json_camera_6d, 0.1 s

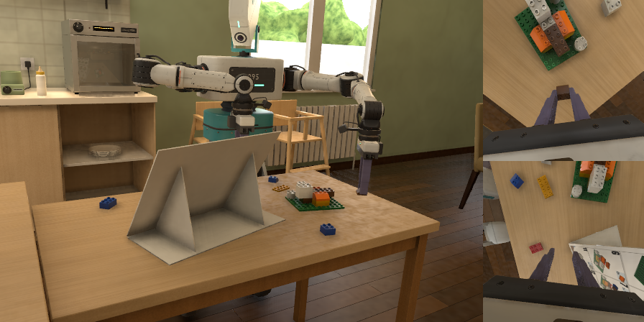R -4 10 1354, -4 96 26, 26 26 -93, 46. L 401 91 1365, -3 97 25, 13 -25 96, 30. Base. Camera 482, 4 -97 -26
{"right": {"position": [-0.004, 0.010, 1.354], "rotation": [0.966, -0.025, 0.258, 0.256, 0.263, -0.930], "gripper": 0.046}, "left": {"position": [0.401, 0.091, 1.365], "rotation": [-0.991, -0.065, 0.113, 0.126, -0.248, 0.961], "gripper": 0.030}, "base": [0.000, 0.000, 0.000]}

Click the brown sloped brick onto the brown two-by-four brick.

{"right": {"position": [-0.005, 0.010, 1.354], "rotation": [0.966, -0.025, 0.258, 0.256, 0.262, -0.931], "gripper": 0.046}, "left": {"position": [0.350, 0.067, 1.366], "rotation": [-0.999, -0.039, -0.033, -0.022, -0.258, 0.966], "gripper": 0.000}, "base": [0.000, 0.000, 0.000]}
